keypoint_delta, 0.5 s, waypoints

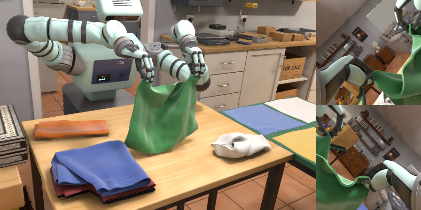R -16 267 864, 31 88 -36, 58 -47 -67, 0, tips 14 35 103, 19 49 105, 3 47 104. L 141 266 951, 15 88 -44, -29 47 84, 2, tips 13 -34 103, 17 -50 105, 3 -49 105. Base. Camera 1311, 2 37 93, 100 -6 0

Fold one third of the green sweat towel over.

R502500500498502501498502500t500511495i498490496m500499499 L500500499501498498499502506t502489496i499511496m501505498 B500501500
